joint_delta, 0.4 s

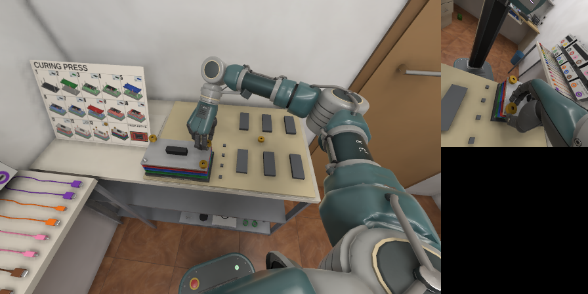R joints 76 39 -78 86 116 -92 -90, 483 -88 109, 0 1 -100, -73 68 0, 25, tips 15 27 124, 24 67 125, 7 67 125, -10 40 66, -21 39 60. Torso joints 607. Base. Head -17 53. Camera 125 -25 569, 57 -17 -80, -29 -96 0

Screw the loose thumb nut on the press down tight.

R579399386430495343180497t500498500i500494500m500495500r500500500l500500499 B500500500 E500500
